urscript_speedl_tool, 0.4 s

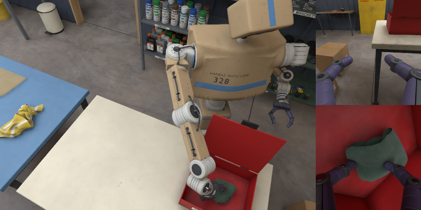R 272 991 226, 48 87 3, 81 -46 36, 51, tips 0 -32 146, 0 36 147. L 684 952 583, -29 17 -94, -96 -1 29, 58, tips 0 38 146, 0 -37 147. Base. Camera 1025, 1 80 60, 100 -1 0

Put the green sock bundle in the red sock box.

speedl(in_tool([-0.011, 0.022, -0.075, 0.00, 0.00, 0.00]), a=5) # right
rq_move(255) # right
set_thumb([0.000, 0.096, -0.034]) # right
set_index([0.000, -0.126, -0.052]) # right
speedl(in_tool([0.000, 0.000, 0.000, 0.00, 0.00, 0.00]), a=5) # left
rq_move(137) # left
set_thumb([0.000, 0.000, 0.000]) # left
set_index([0.000, 0.000, 0.000]) # left
set_base([0.000, 0.000, 0.000])
